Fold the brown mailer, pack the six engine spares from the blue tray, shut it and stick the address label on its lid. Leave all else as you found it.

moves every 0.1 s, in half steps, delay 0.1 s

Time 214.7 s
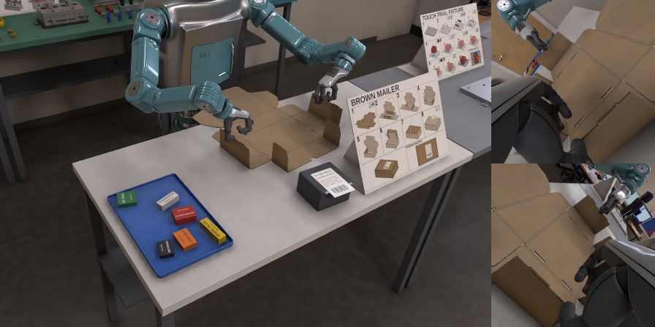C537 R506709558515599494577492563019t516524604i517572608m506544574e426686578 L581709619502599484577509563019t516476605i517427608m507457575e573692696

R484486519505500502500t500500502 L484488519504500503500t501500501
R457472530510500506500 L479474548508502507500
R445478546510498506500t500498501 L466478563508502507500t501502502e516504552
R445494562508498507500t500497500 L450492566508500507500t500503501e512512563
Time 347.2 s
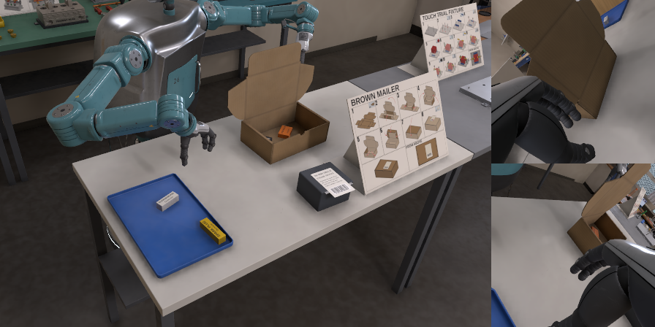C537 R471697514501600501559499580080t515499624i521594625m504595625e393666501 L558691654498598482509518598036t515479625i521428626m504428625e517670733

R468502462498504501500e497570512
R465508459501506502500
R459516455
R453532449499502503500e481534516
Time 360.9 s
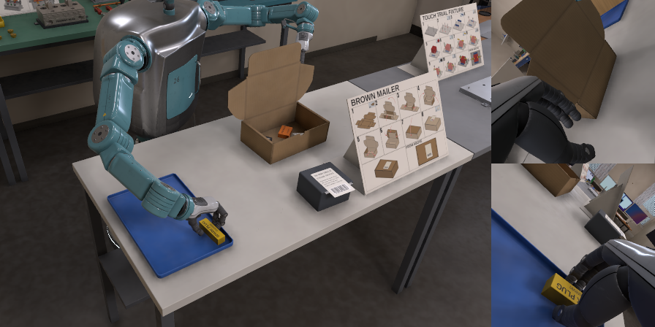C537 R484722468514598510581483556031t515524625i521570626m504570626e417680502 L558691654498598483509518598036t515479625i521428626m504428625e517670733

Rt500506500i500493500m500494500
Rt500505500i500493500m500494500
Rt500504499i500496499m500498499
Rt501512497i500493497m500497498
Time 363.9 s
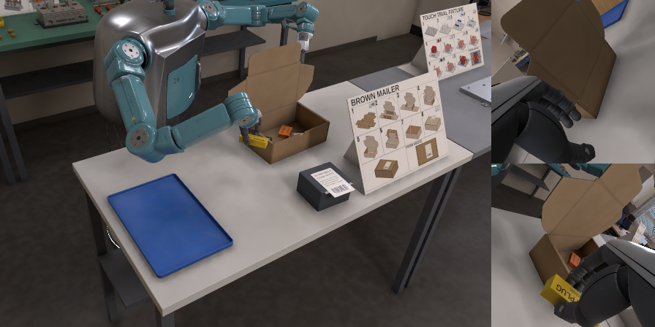C537 R514696545506599516533483593019t515529625i521562626m505564626e446685512 L558691654498598483509517598036t515479625i521428626m504428625e517670733

R541500604500474500500
R539500605500474500500
R539498605502474499500
R538498597502476499500
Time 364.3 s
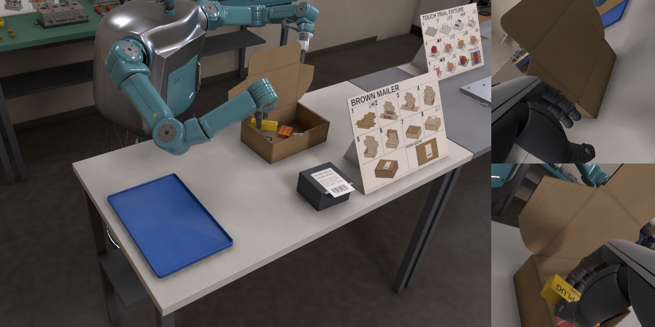C537 R522696568502599517515483597019t515529625i521562626m505564626e462684523 L558691654498598483509517598036t515479625i521428626m504428625e517670733

R522500560500484500500
hold
R500500500
R499500498501502497500
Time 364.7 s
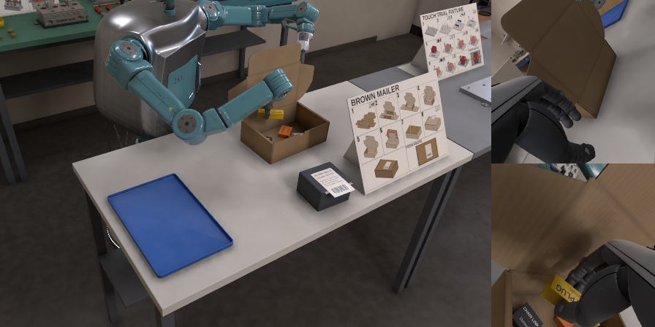C537 R526696578500599517505483598019t515529625i521562626m505564626e468683528 L558691654498598483509517598036t515479625i521428626m504428625e517670733

hold
hold
R503532501
R503566501
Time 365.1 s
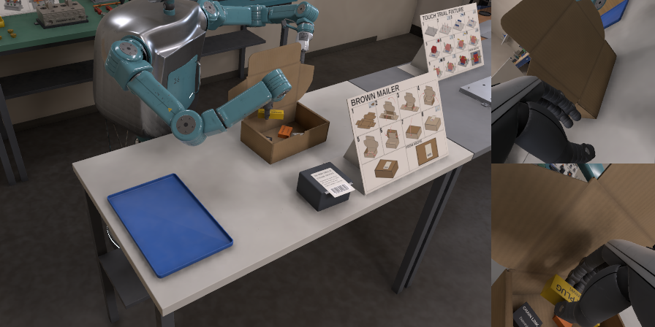C537 R526696578501598517506483598019t515529625i521562626m505564626e467683528 L558691654498598483509518598036t515479625i521428626m504428625e517670733

R501584502
R500580500
R500564500
R500546500
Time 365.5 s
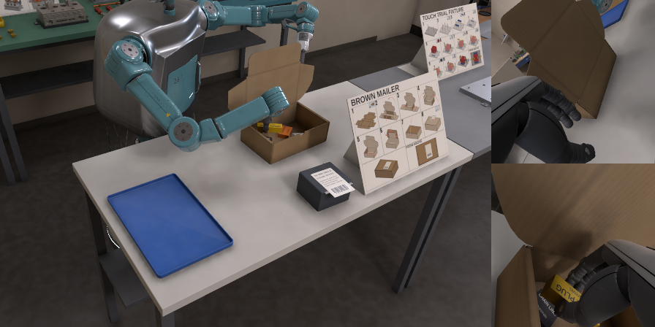C537 R527712579501598517506482598019t515529625i521562626m505564626e464691530 L558691654498598483509517598036t515479625i521428626m504428625e517670733

R500532500
R500524500t501515496i500490497m500495498
R500514500t500505499i500497499m500498499
Rt500499500i500501500m500501500
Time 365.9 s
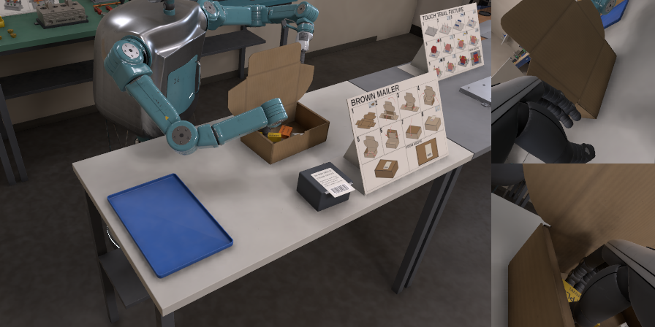C537 R527719579501598518506482598020t516529625i521563626m505564626e462694531 L558691654498598483509518598036t515479625i521428626m504428625e517670733

Rt500499500m500501500
Rt500498500i500501500m500502500
Rt500498500i500502500m500502500
Rt500494500i500507500m500505500
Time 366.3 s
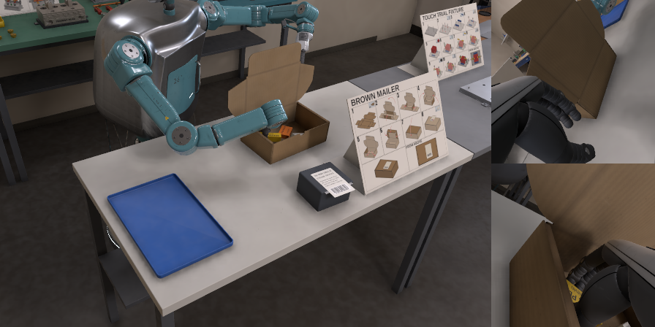C537 R527720579501598517506483598023t515527625i521565626m504566626e462694531 L558691654498598483509517598036t515479625i521428626m504428625e517670733

Rt500493500
Rt500497500
hold
hold
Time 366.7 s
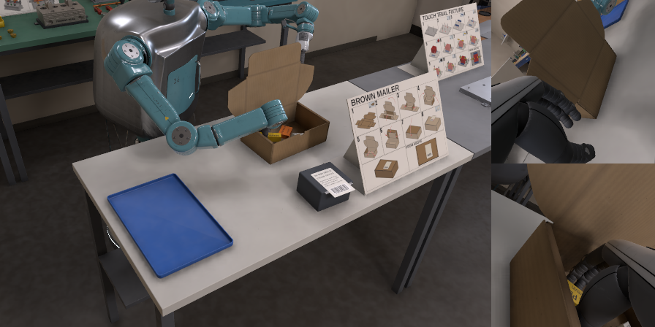C537 R527720579501598517506483598035t515522625i521572626m504571626e462694531 L558691654498598483509518598036t515479625i521428626m504428625e517670733

hold
R500468500
R500436500
R500420500
R500422500e517460490
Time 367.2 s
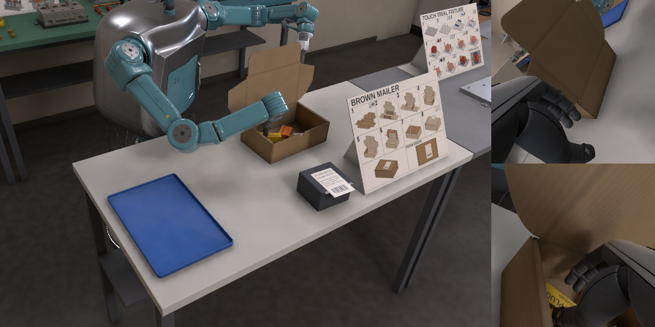C537 R527709579501598517506483598034t515522625i521572626m504571626e464690529 L558691654498598483509518598036t515479625i521428626m504428625e517670733

R500422500
R500428500
R500456500
R500486500
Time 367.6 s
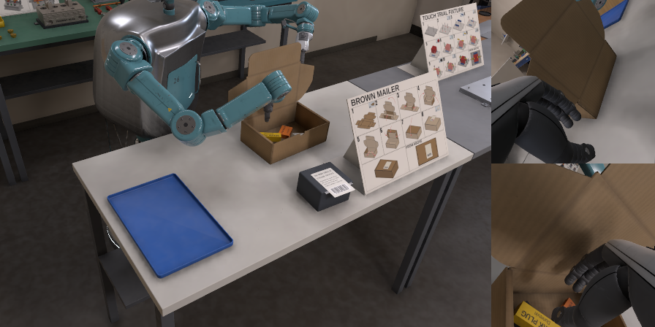C537 R527695579501599517506483598034t515522625i521572626m504571626e467683528 L558691654498598483509518598036t515479625i521428626m504428625e517670733

R500500500
hold
R499498498501502502500i500499500 L500498500499498503500t500499500i500501500m500501500
R494488492510512506500 L496486497494492512500
R489480481518520514500 L494474492489484523500
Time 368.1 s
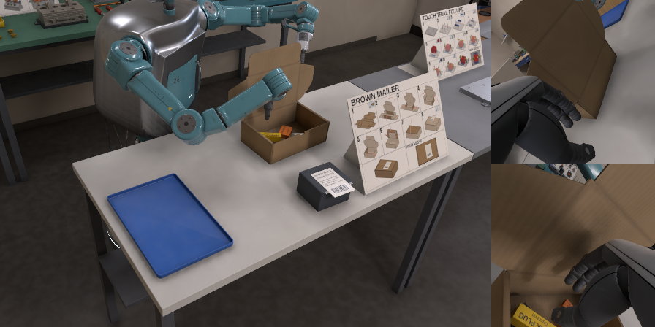C537 R526695578501598518507482598034t515522625i521571626m504571626e467683527 L558690654497598482507518598035t515478625i521428626m504428625e517670734

R486476476521524516500 L493468490487480528500i500501500
R485474478524526517500 L491468491488480530500
R485474478524526517500 L492468493488480530500
R485474478522526518500 L491468491485480529500
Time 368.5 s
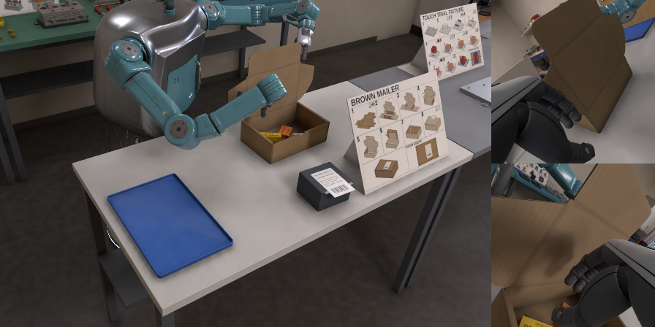C537 R524690575495594532525470592034t515522625i521571626m504571626e462685524 L556684652482595473491526596034t515478625i521429626m504429625e516669734

R485476478521526516500 L491468491485480529500
R485476478523526516500 L491470491488482530500
R484476476524526517500 L492468493488482530500
R484474476522526518500 L491470491485480529500
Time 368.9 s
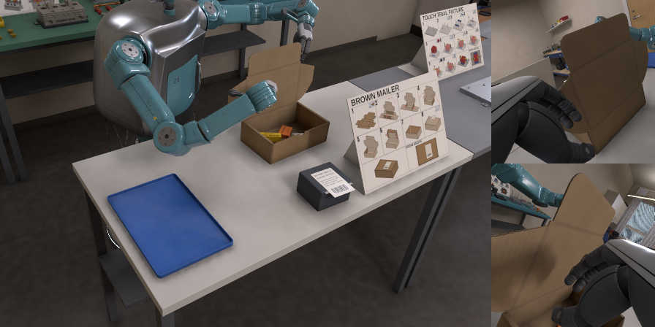C537 R520684571491587549547460579034t515522625i521571626m504571626e455689520 L553677649467586460471531591034t515478625i521429626m504429625e515668736

R483474479521526516500 L491470491485480529500
R483476479523526516500 L491470491487480528500
R482478477524526517500 L491470491488480530500
R482476477524526517500 L489470492487480528500
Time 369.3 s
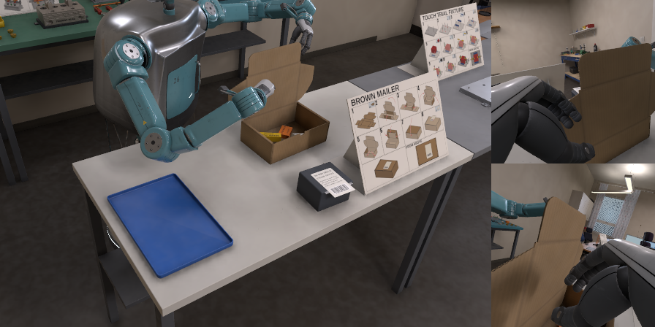C537 R516677566493574566568455558034t515522625i521571626m504571626e444692515 L551669647455570445449531580034t515478625i521429626m504429625e511665740

R483476479521526516500 L489470492485480529500
R483476479521524516500 L489470492486480531500
R483476479523524516500 L489470492488480530500
R483476479523526516500e448502483 L487470491487480528500
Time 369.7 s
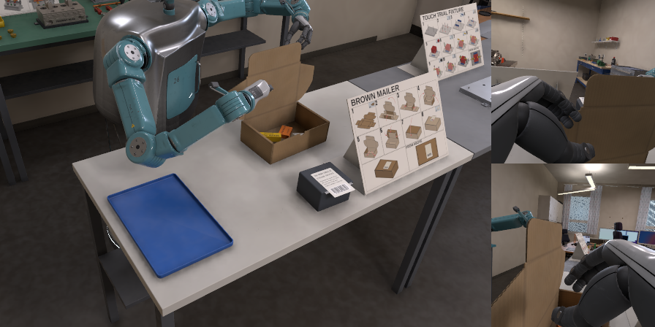C537 R513672562498562579583457536034t515522625i521571626m504571626e435694512 L548661644451553431431524568034t515478625i521429626m504429625e506660744

R482476480524526517500 L487470491485480529500
R482476480524526517500 L489472492485480529500
R482476480521526516500 L489472492487480528500
R482476480521526516500 L487470491488482530500e477464511
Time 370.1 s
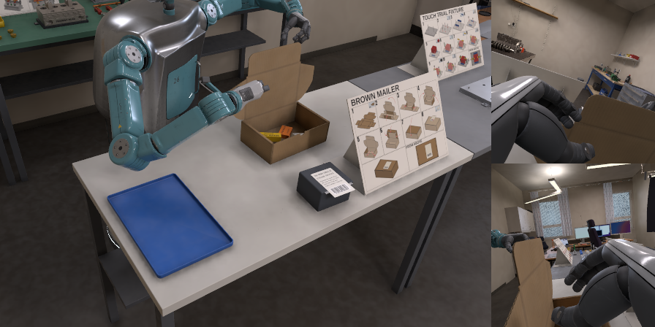C537 R509666558508548588593464511034t515522625i521571626m504571626e423694509 L546654642452535420418514555034t515478625i521429626m504429625e501650748

R482476480523526516500 L486470489486482531500e478478510
R482476482523526516500 L489472490486482527500e478484510
R481476483522524518500 L493484495493488517500e486490507
R480476481524524517500 L497494499
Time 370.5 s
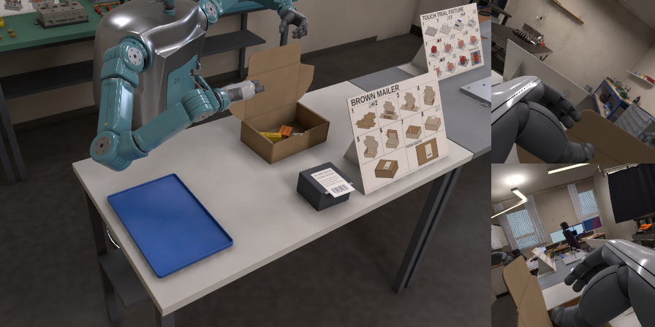C537 R506660554521535592596475488034t515522625i521571626m504571626e411690506 L543648640458518411410501543034t515478625i521429626m504429625e497646749

R482476480523526516500
R482476482521526516500
R481474483522526518500
R481476484521524516500
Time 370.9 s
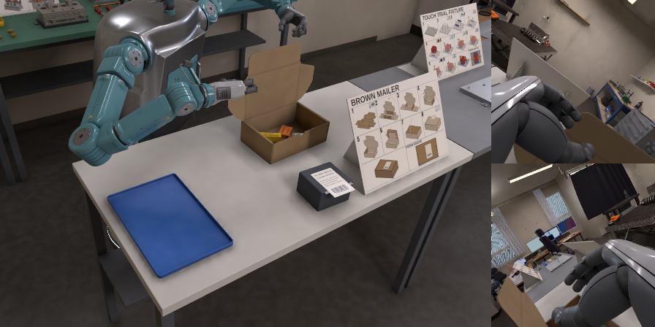C537 R503655550533524591594489469034t515522625i521571626m504571626e402684504 L543647640458517411409500542034t515478625i521429626m504429625e497646749

R489486490513514509500
hold
hold
R501500502500500500500
